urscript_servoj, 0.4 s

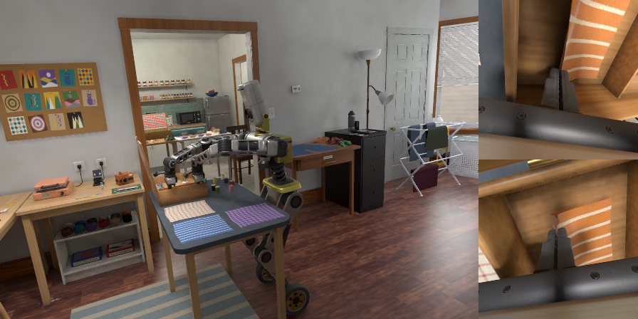R joints 91 8 -113 37 -82 77 -153, 627 -167 854, 10 -17 -98, 3 -98 17, 2. L joints 98 -12 -118 65 119 -49 68, 447 -172 853, 1 -34 -94, 3 -94 34, 2. Torso joints 369. Base. Camera 817 1611 1416, -35 -91 -21, -93 37 -7
servoj([1.5831, 0.1342, -1.9786, 0.6500, -1.4341, 1.3352, -2.6624]) # right
rq_move(251) # right
servoj([1.7090, -0.2017, -2.0558, 1.1292, 2.0769, -0.8540, 1.1845]) # left
rq_move(250) # left
set_torso([0.369])
set_base([0.000, 0.000, 0.0000])

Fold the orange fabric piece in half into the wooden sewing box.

servoj([1.5833, 0.1347, -1.9787, 0.6509, -1.4341, 1.3351, -2.6620]) # right
rq_move(223) # right
rq_move(223) # left
set_base([0.000, 0.000, -0.0001])
